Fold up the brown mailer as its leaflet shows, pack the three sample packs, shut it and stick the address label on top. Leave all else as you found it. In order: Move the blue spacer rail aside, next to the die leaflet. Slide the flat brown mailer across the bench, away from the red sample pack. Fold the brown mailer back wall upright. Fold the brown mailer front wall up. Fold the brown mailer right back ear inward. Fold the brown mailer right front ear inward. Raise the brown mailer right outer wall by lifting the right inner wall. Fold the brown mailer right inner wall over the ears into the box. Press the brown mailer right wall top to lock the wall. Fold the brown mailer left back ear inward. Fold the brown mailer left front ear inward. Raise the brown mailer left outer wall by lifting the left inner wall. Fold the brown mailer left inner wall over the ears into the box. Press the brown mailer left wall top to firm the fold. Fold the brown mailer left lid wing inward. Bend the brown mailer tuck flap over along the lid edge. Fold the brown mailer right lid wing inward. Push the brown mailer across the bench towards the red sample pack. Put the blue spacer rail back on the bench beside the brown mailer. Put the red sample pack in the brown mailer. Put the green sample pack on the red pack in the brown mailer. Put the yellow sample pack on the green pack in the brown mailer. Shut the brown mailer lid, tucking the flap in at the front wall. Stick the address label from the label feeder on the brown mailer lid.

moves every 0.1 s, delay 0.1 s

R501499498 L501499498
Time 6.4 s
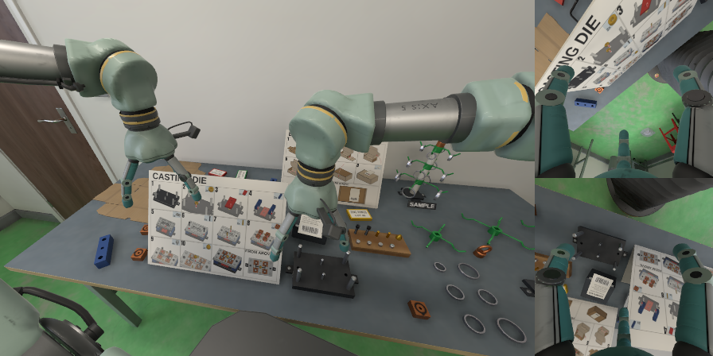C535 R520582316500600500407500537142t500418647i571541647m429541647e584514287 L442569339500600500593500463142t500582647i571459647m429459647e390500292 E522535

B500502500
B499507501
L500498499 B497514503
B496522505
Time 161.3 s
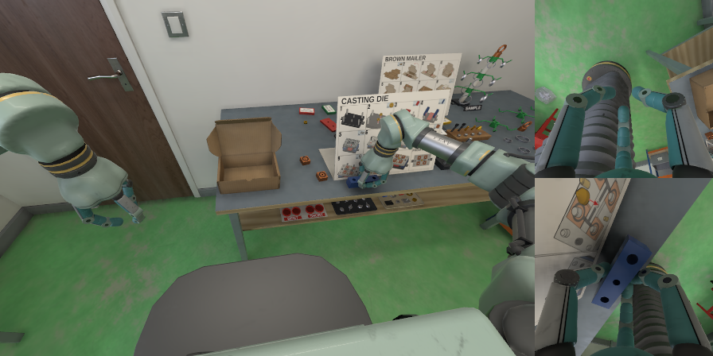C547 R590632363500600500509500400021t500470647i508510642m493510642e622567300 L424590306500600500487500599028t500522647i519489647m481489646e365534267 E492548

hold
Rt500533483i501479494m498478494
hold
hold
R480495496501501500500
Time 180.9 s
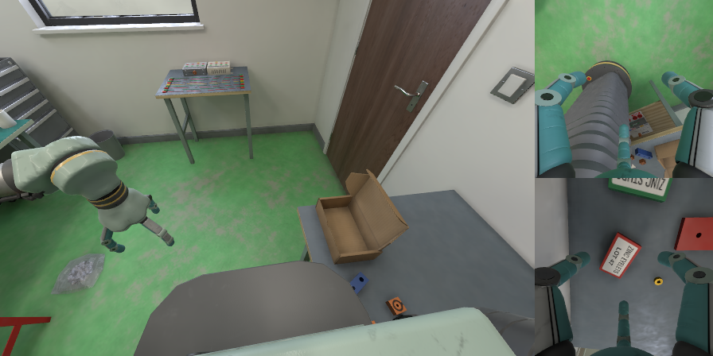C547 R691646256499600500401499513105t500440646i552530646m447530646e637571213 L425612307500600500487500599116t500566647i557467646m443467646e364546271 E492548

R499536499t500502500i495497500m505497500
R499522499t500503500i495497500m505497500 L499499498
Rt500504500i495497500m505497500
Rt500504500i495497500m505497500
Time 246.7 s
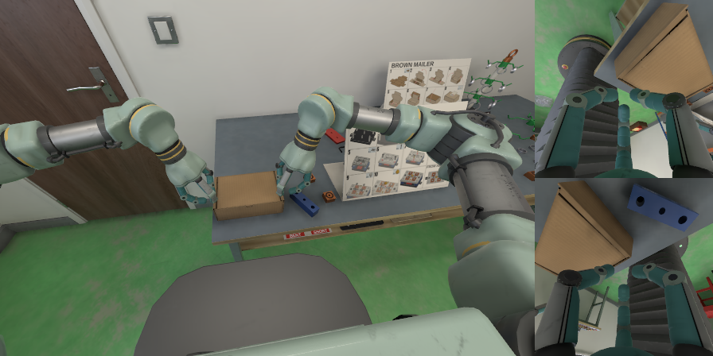C547 R514606337473595483547498412032t500475646i520512645m480511646e596555323 L459606329531595492519502598020t500519644i516490644m485492644e384548295 E492548

R528470494510499507500t500499501i502501501m498501501 L468467472500494506500t500497499i494504498m505503498e478475473
R531476503519499514500 L456469466500488512500t500506503i506497503m493496504e475473466
R534479511527498519500 L447469461501484517500m495497503
R535481514530498521500 L443470459501482519500
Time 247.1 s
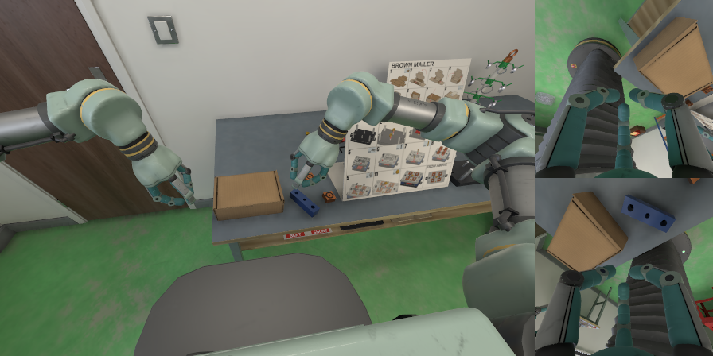C547 R524597336464593496547514413027t500477646i518510645m482510646e608551316 L448595320524597495511502599019t500519645i515491645m485492645e376540285 E492548

R536481515531498522500 L442470459501481519500m497498501
R535482516531498522500 L445472462501482518500i501499501
R534483516531498522500 L460480473501487513500
R533483516531498522500
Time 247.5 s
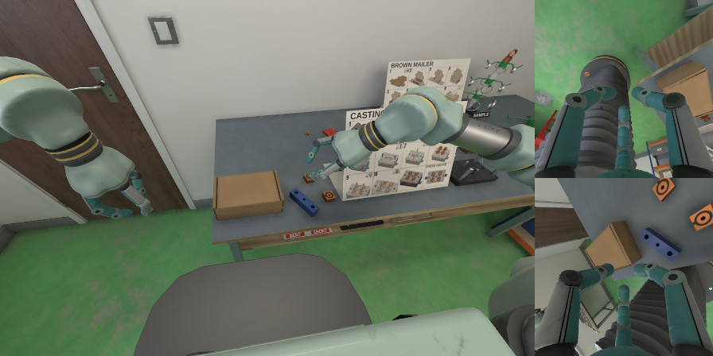C547 R534590343442577526540555426033t500475647i521512646m479512646e627556296 L428585308504600500490500599027t500522646i519489646m481489647e367531271 E492548

R534483516531498522500
R533483516530499521500
R524487513522500515500
R513492507
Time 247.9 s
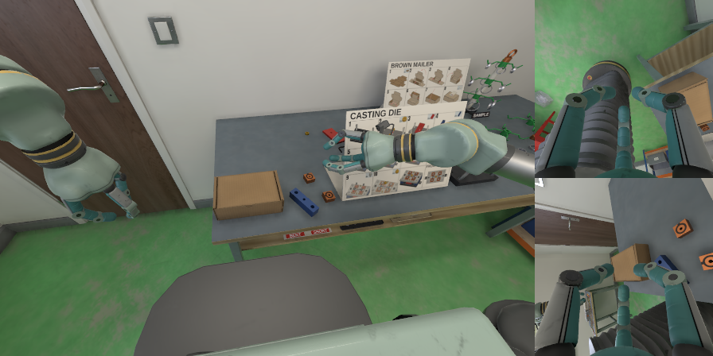C547 R545585349425548546524584452033t500475647i521512646m479512647e639557275 L424584306500600500486500599028t500522646i519489647m481489647e366529267 E492548

hold
hold
hold
hold
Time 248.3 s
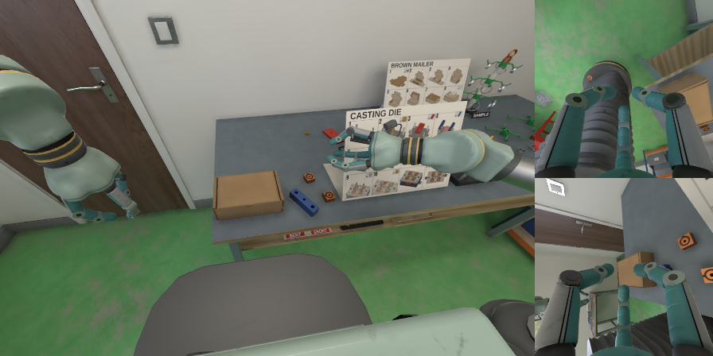C547 R547583351423541549520588457033t500475647i521512646m479512647e641556270 L424584306500600500486500599028t500522646i519489647m481489647e366529267 E492548

L500499498
hold
R499498500 L499499500
R498498501
hold
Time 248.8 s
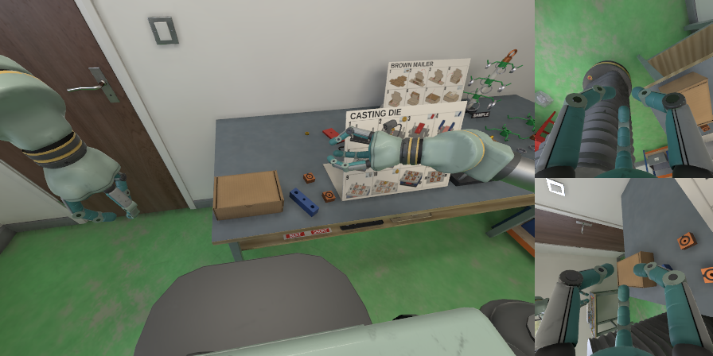C547 R547583351423541549520588457033t500475647i521512646m479512647e640556270 L424584306500600500486500599028t500522646i519489647m481489647e366529267 E492548

R499498500
hold
hold
B500499499
B501494496
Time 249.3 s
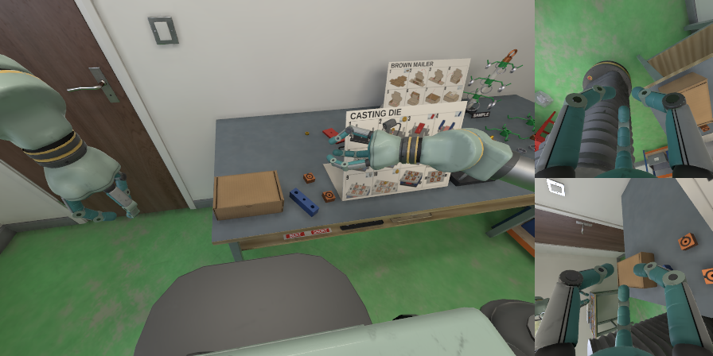C547 R547583351423541549520588457033t500475647i521512646m479512647e640556271 L424584306500600500486500599028t500522646i519489647m481489647e366529267 E492548

B501485492
B502475487
B503467481
B503459476
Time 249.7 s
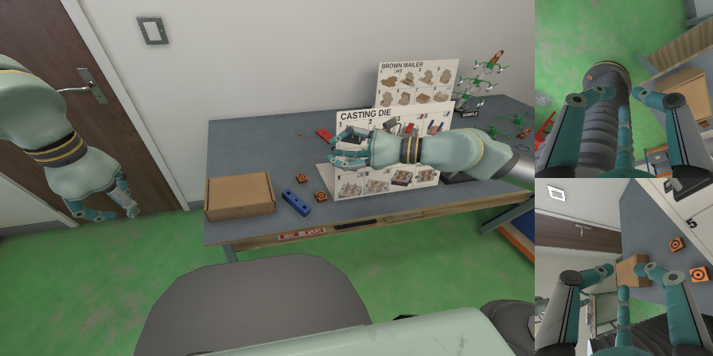C547 R547583351424542549521588457033t500475647i521512646m479512647e640556272 L425584306501600500486500599028t500522646i519489647m481489647e366529266 E492548

B503452473
L501498498 B504445470
B504441466
B504437464
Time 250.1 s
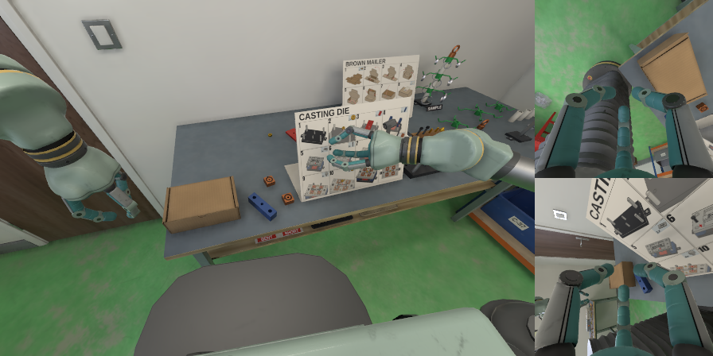C547 R547583351423542549520588457033t500475647i521512646m479512647e637556272 L425584306500600500486500599028t500522646i519489647m481489647e363529265 E492548

B504434462
B504432461
B504431461
B504432462
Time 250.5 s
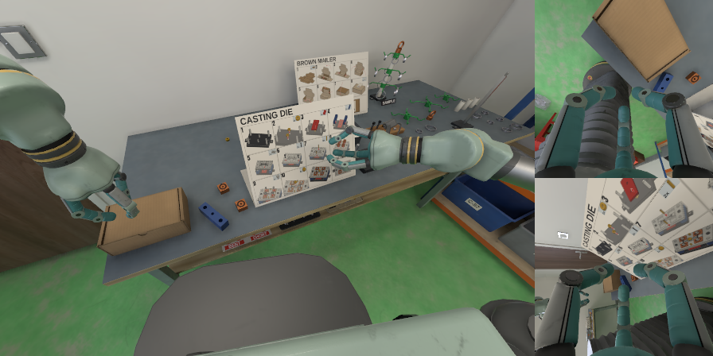C547 R547583351423542549520588457033t500475647i521512646m479512647e641556270 L424584306500600500486500599028t500522646i519489647m481489647e366529266 E492548

B504435463
B504439465
B504443468
B503448471
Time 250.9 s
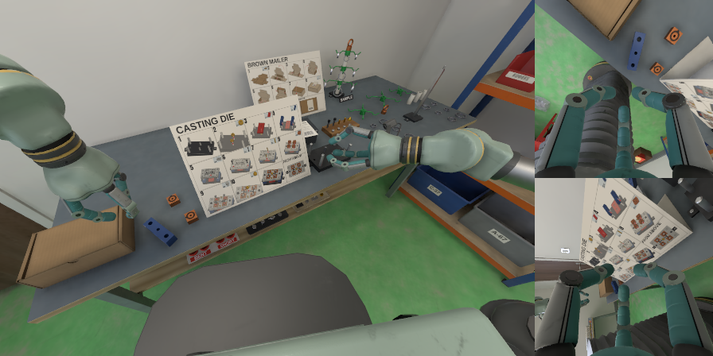C547 R547583351423541549520588457033t500475647i521512646m479512647e636556271 L424584306500600500486500599028t500522646i519489647m481489647e362529264 E492548

B503455474
B503463478
B502471483
B501479489
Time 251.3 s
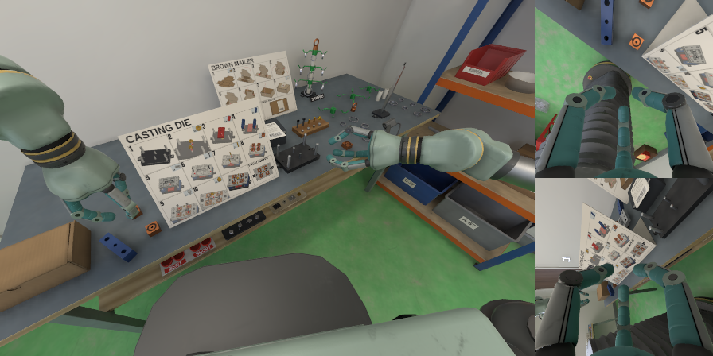C547 R546583351423541549520588457033t500475647i521512646m479512647e637556271 L424584306500600500486500599028t500522646i519489647m481489647e363529265 E492548

B501488494
hold
hold
hold
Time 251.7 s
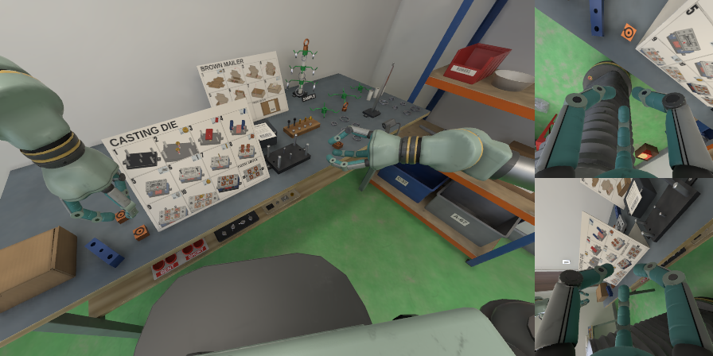C547 R546583351423541549520588457033t500475647i521512646m479512647e639556271 L424584306500600500486500599028t500522646i519489647m481489647e364529266 E492548

hold
hold
R493504521
R484508544 L500499499
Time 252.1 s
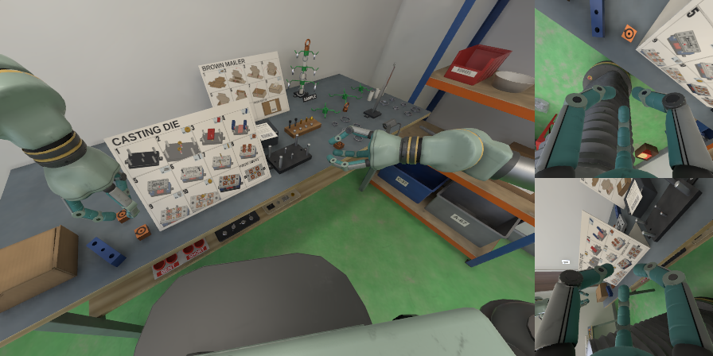C547 R547583351423541549520588457033t500475647i521512646m479512647e640556271 L424584306500600500486500599028t500522646i519489647m481489647e366529267 E492548

R476512562
R474513568
R474514568
R474513567
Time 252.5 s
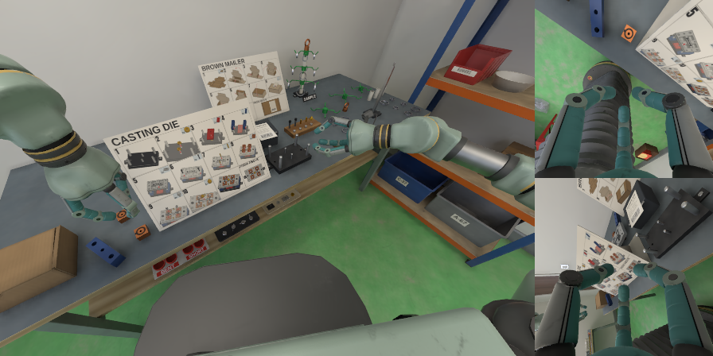C547 R540587371423541549520588457033t500475647i521512646m479512647e632564286 L424584306500600500486500599028t500522646i519489647m481489647e366529267 E492548

R474514563
R472517559
R467523550
R463529542501501500500
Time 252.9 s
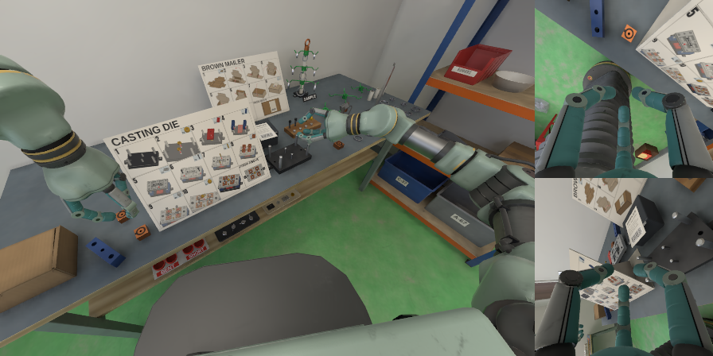C547 R531593393423541548520588457033t500475647i521512646m479512647e618571304 L424584306500600500486500599028t500522646i519489647m481489647e366529267 E492548

R462532534
R464533530
R470531527
R476528523
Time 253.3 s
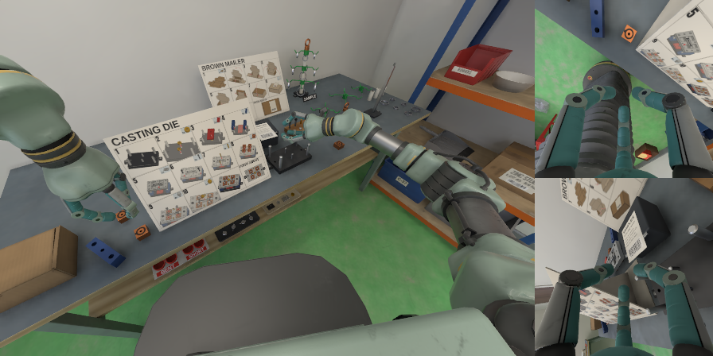C547 R518604405423541549520588458033t500475647i521512646m479512647e602578315 L424584306500600500486500599028t500522646i519489647m481489647e366529266 E492548

R486519515
hold
hold
hold
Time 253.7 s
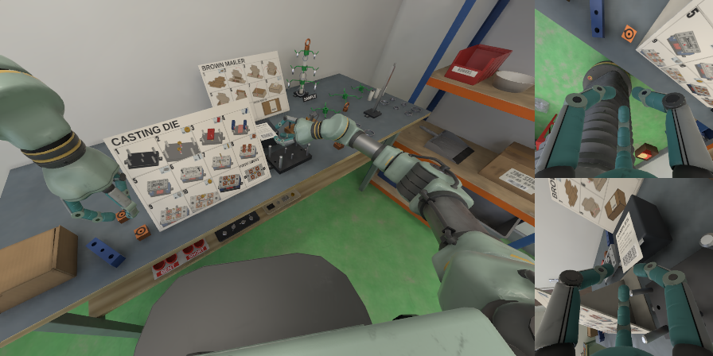C547 R513610410423541549520588458033t500475647i521512646m479512647e592583319 L424584305500600500486500599028t500522646i519489647m481489647e366529266 E492548

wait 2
R500499499
R500500500
R498509503
R497518506500501500500
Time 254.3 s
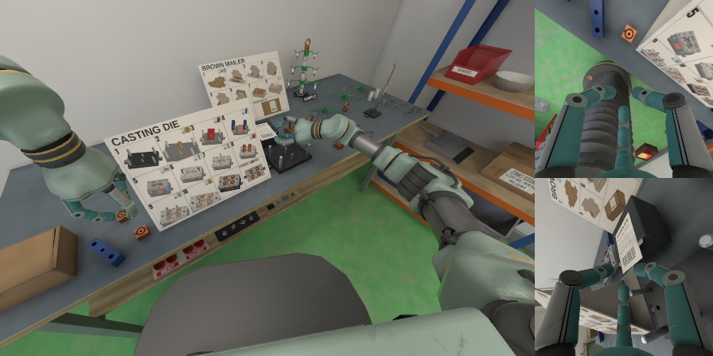C547 R514611411423541549520588458033t500475647i521512646m479512647e592583319 L424584306500600500486500599028t500522646i519489647m481489647e366529266 E492548

R495524508
R495523509
R494516511
R493510511
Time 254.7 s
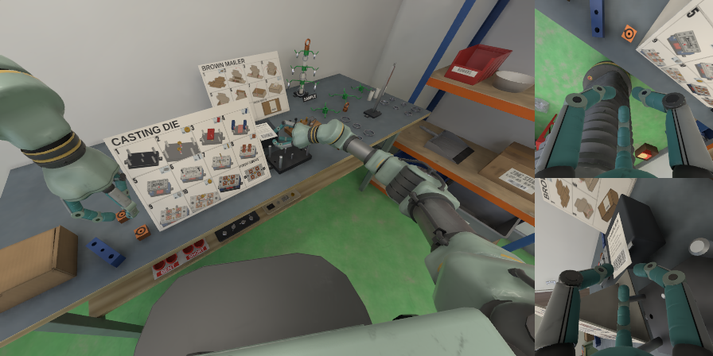C547 R512618414424541550520588458033t500475647i521512646m479512647e587587320 L424584306500600500486500599028t500522646i519489647m481489647e366529266 E492548

R493504513
R493501512
R495500508
hold
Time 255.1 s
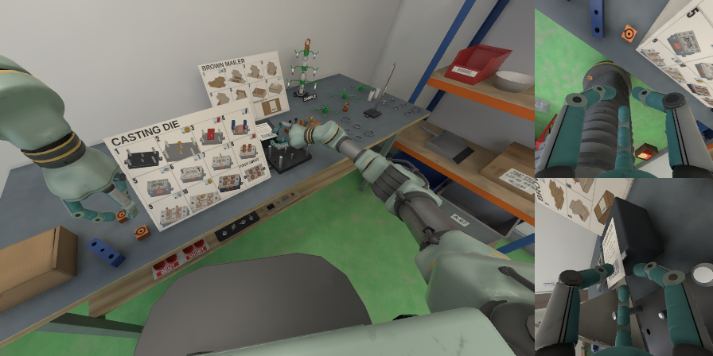C547 R510621418424541550520588458033t500475647i521512646m479512647e579587322 L424584305500600500486500599028t500522646i519489647m481489647e366529266 E492548

R499498500
hold
hold
hold
Rt500505500i496498500m504498500
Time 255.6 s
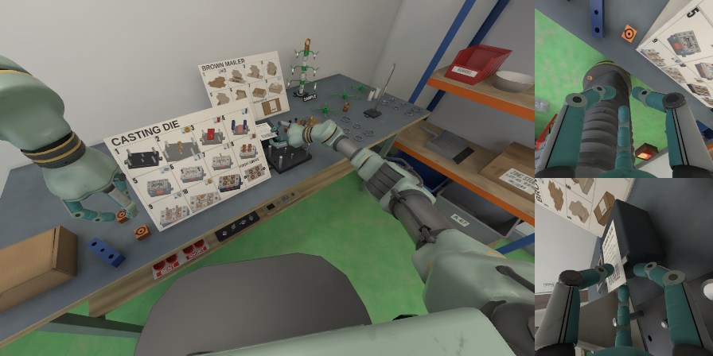C547 R509621419424541550520588458033t500475647i521512646m479512647e577587323 L424584305500600500486500599028t500522646i519489647m481489647e366529266 E492548

R500497499
R500496499t500505500i496498500m504498500
Rt500505500i496498500m504497500
R500496499t500505500i496498500m504497500
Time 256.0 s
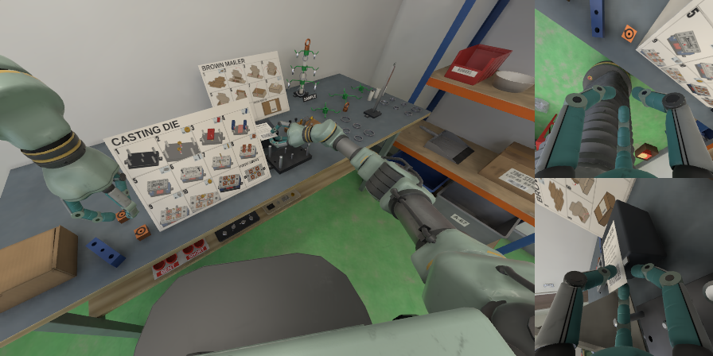C547 R509620420424541550520588458024t500480647i518510646m483510647e576587323 L424584305500600500486500599028t500522646i519489647m481489647e366529266 E492548

Rt500505500i496497500m504497500
R500496499t500505500i496497500m505498500
R500497499t500505500i496497500m505498500
Rt500505500i496498500m505498500
